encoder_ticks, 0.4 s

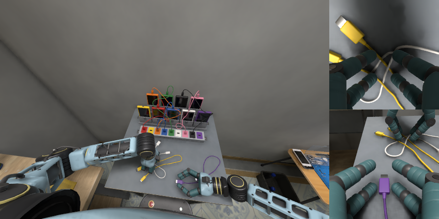R joints 1 65 -62 118 136 -27 -27, 228 -56 27, 3 94 -34, 100 -3 0, 20, tips 19 -18 131, 19 18 131, -19 18 131, -19 -18 131. L joints 29 39 -68 127 42 -98 -117, 291 97 19, 0 0 -100, 98 -20 0, 20, tips 19 18 131, 19 -18 131, -19 -18 131, -19 18 131. Torso joints 744. Base. Camera 130 9 622, 66 8 -74, 13 -99 0
2058,2790,1344,3394,3599,1742,1736,20,19,-18,131,19,18,131,-19,18,131,-19,-18,131,2382,2489,1272,3490,2521,931,720,20,19,18,131,19,-18,131,-19,-18,131,-19,18,131,744,0,0,2048

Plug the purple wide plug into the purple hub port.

2059,2789,1344,3394,3598,1743,1736,14,19,-15,131,19,15,131,-19,2,129,-19,-2,128,2382,2489,1270,3490,2520,930,720,19,19,18,131,19,-18,131,-19,-19,132,-19,17,131,744,0,0,2048
